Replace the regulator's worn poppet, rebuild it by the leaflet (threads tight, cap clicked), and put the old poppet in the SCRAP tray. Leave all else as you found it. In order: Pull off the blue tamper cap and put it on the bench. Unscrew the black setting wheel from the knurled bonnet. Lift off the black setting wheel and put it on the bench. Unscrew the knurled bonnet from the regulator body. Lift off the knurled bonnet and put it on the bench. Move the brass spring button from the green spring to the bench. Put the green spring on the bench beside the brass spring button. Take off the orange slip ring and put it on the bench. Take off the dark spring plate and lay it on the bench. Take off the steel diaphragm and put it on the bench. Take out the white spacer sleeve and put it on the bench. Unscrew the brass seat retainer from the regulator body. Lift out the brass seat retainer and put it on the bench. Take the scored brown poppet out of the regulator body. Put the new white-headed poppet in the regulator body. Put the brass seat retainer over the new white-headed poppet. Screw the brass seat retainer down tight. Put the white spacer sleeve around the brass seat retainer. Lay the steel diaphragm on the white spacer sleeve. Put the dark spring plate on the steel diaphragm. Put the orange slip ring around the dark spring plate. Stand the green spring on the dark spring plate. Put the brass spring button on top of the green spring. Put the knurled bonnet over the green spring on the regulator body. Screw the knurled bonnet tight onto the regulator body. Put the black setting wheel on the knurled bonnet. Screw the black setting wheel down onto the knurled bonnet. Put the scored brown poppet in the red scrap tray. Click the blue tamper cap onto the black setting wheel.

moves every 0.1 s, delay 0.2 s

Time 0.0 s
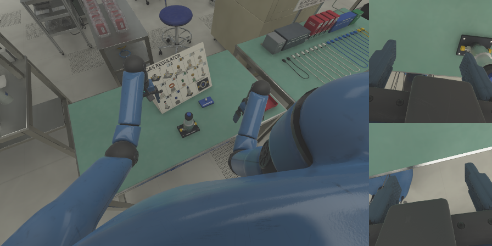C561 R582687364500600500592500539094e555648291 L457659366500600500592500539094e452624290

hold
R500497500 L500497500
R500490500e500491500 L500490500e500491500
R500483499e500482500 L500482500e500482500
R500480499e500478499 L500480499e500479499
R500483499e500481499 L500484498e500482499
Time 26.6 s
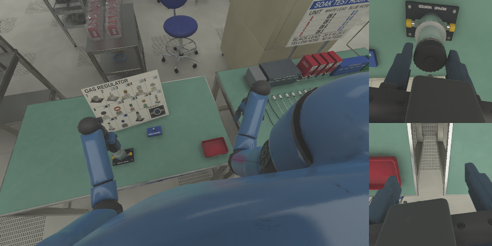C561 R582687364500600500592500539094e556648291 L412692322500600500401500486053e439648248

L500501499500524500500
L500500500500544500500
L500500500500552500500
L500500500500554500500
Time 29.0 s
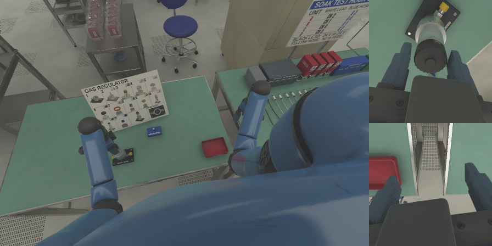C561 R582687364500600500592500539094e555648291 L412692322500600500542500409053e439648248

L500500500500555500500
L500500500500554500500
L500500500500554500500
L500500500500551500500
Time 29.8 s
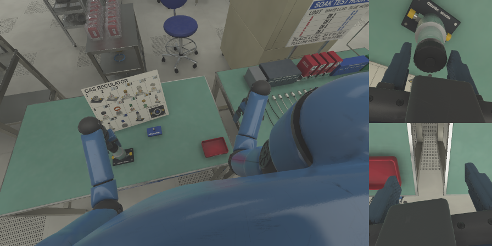C561 R582687364500600500592500539094e555648291 L412692322500600499416500445053e439648248

L500500500500500500460
L500500500500500500460
L500500500500500500460
L501500500500500500490
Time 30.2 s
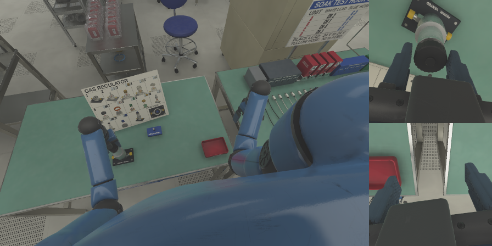C561 R582687364500600500592500539094e556648291 L412692322500600499416499446043e439648248

L501500500500500500490
L501500500500496500490
L501500500501477500500
L501500500501456500500
L501499500500447500500
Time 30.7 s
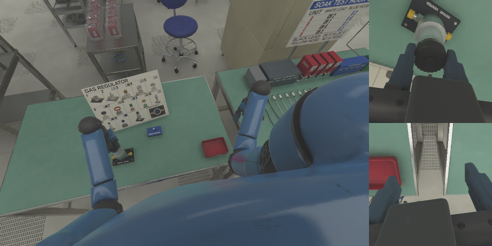C561 R582687364500600500592500539094e556648291 L412692322500600500420499440042e439648248

L501499500500445500500
L501499500501445500500
L501499500500445500500
L501499500500445501500
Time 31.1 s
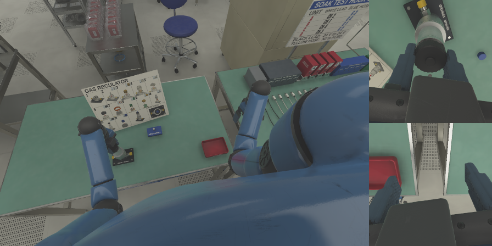C561 R582687364500600500592500539094e556648291 L412692321500600500487500401042e439648248

L501499500500445501500
L501499501500445500500
L501499501500445501500
L501499501500445501500
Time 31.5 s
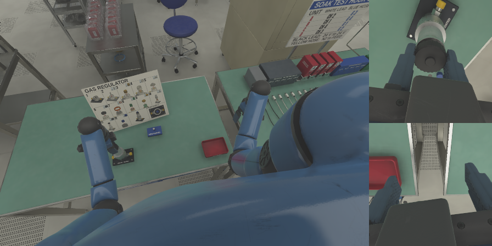C561 R582687364500600500592500539094e556648291 L412692321500600500564500423042e439648248

L501499501500444500500
L500499501500445501500
L500499501500445501500
L500499501500445501500
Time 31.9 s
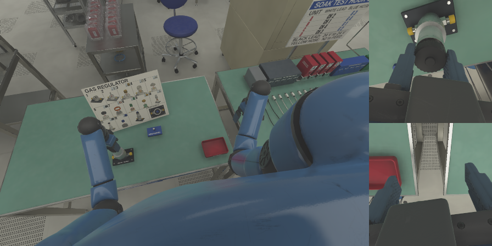C561 R582687364500600500592500539094e556648291 L412692321500600500600500497042e439648248

L500499501500445501500
L500499501500445501500
L500499501500445501500
L500499501500445500500
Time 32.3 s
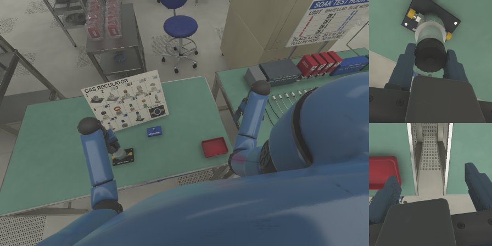C561 R582687364500600500592500539094e556648291 L412692321500600500562500578042e439648248

L500499501500445500500
L500499500500445500500
L500499500500445500500
L500499500499446500500
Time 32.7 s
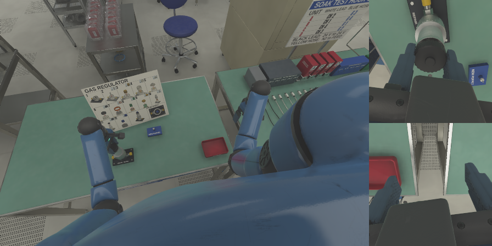C561 R582687364500600500592500539094e556648291 L412692321500600500483500599042e439648248

L500499500500446500500
L500499500500445500500
L500499500499445500500
L500499500500446500500
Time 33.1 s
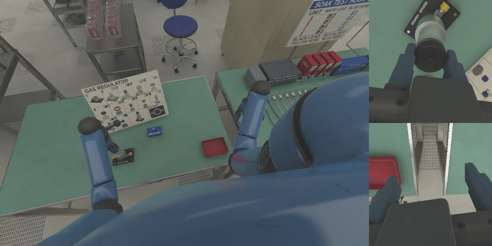C561 R582687364500600500592500539094e556648291 L412692322500600500422500562042e439648248

L500499500500450500500
L500499500500469500500
L500499499500489500500
hold
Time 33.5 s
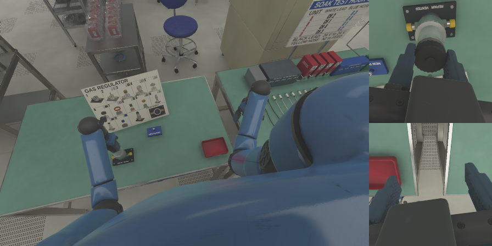C561 R582687364500600500592500539094e556648291 L412692322500600500400500491042e439648248

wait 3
L500498499
hold
hold
L500499499
hold
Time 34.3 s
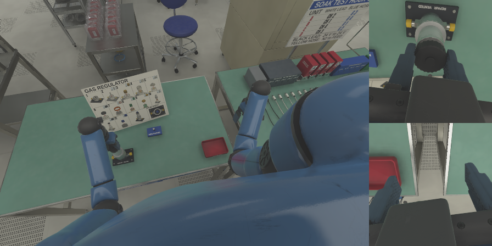C561 R582687364500600500592500539094e556648291 L412692321500600500401500487042e439648247

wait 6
L500500499500500500512
hold
hold
hold
L500499500500505500500
L500498500500525500500
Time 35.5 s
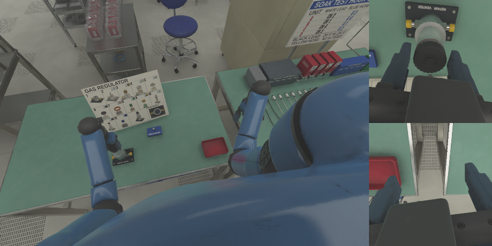C561 R582687364500600500592500539094e556648291 L412692321500600500401500487054e439648248

L500498500500545500500
L500499499500553500500
L500500499500555500500
L500500500499555500500
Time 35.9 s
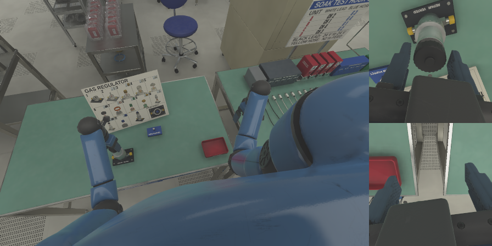C561 R582687364500600500592500539094e555648291 L412691321500600500409500542054e439648247

L500500500499554500500
L500499500500554500500
L500500500500555500500
L500500500500555500500
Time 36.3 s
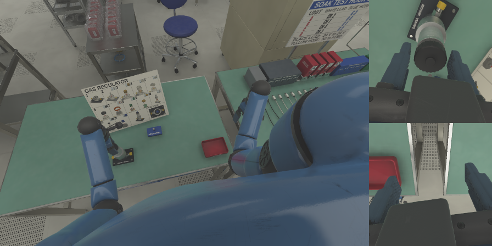C561 R582687364500600500592500539094e556648291 L412691321500600500471500596054e439648248

L500500500500554499500
L500500499500554500500
L500499499500554500500
L500499500499554500500
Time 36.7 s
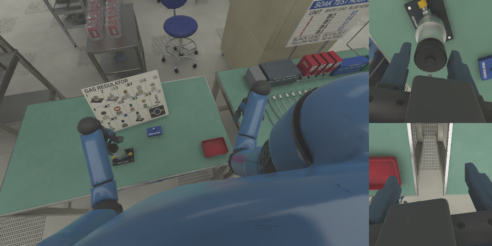C561 R582687364500600500592500539094e556648291 L412691321500600500551500586054e439648247

L500500500500555500500
L500500500500555500500
L500500500500554500500
L500500500500554500500
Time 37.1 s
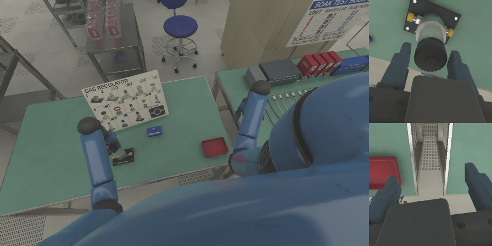C561 R582687364500600500592500539094e555648291 L412691321500600500598500519054e439648247

L500500500500554500500
L500500500500554500500
L500500500500555500500
L500499500500555500500
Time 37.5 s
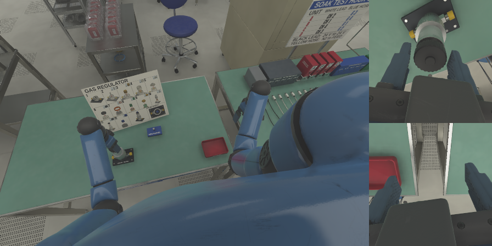C561 R582687364500600500592500539094e555648291 L412691321500600500581500441054e439648248

L500499500500554500500
L500500500500554500500
L500500499500554500500
L500500499500555500500
